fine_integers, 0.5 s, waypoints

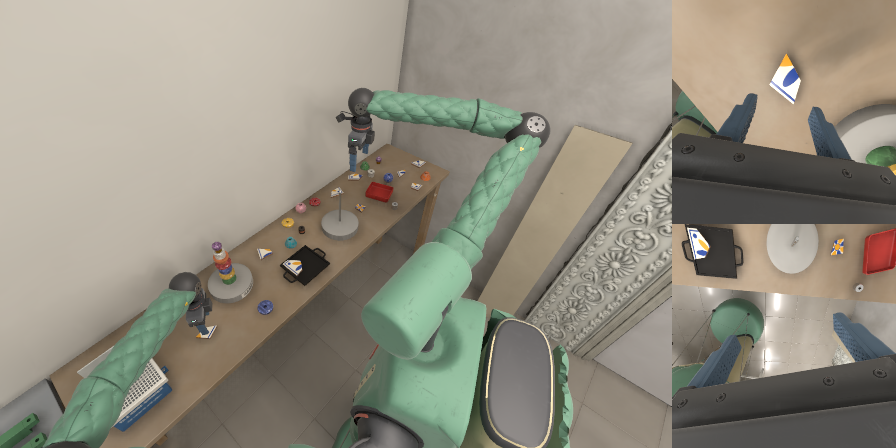R 432 -602 435, 0 0 -100, 0 -100 0, 110. L 735 15 81, -1 0 -100, 60 -80 0, 62. Base. Camera 88 359 1139, 29 -64 -71, -91 -41 -1
43181,-60249,43510,-31397,5,51,11000,73545,1456,8053,-29799,-9893,79,6173,0,0,0

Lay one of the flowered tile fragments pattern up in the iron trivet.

43036,-60266,43548,-31405,5,38,11000,73859,1833,2010,-29836,-9889,-7,6173,2,11,3
